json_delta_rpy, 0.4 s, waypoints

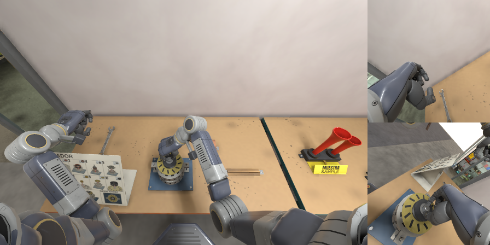R 417 69 183, 0 1 -100, -17 98 1, 5, tips 13 32 124, 16 60 125, 7 44 69, -10 40 61, -21 39 55. L 494 390 331, 41 0 -91, -91 0 -41, 9, tips 17 -30 106, 18 -64 108, 7 -44 74, -10 -40 66, -21 -39 60. Base. Head 0 50. Camera 111 1 810, 64 0 -77, 0 -100 0

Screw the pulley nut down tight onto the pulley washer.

{"right": {"position": {"x": -1.2, "y": 0.9, "z": 0.8}, "rotation": {"roll": -0.1, "pitch": 0.2, "yaw": -11.0}, "grip": 0.00, "thumb": {"thumb_x": 9.1, "thumb_y": 40.8, "thumb_z": -20.9}, "index": {"index_x": 7.8, "index_y": -36.0, "index_z": -21.9}, "middle": {"middle_x": 0.0, "middle_y": 0.0, "middle_z": -3.9}, "ring": {"ring_x": 0.0, "ring_y": 1.0, "ring_z": -3.8}, "little": {"little_x": -0.1, "little_y": 0.2, "little_z": -2.7}}, "left": {"position": {"x": 0.3, "y": 0.6, "z": -0.4}, "thumb": {"thumb_x": 0.0, "thumb_y": 0.2, "thumb_z": 0.0}, "index": {"index_x": 0.0, "index_y": -0.1, "index_z": 0.0}, "middle": {"middle_x": 0.0, "middle_y": 0.0, "middle_z": 0.1}, "ring": {"ring_x": -0.8, "ring_y": -0.1, "ring_z": -0.1}, "little": {"little_x": 0.4, "little_y": -0.5, "little_z": 0.0}}, "base": {"forward": 0.0, "left": -0.1, "turn_left": 0.0}}
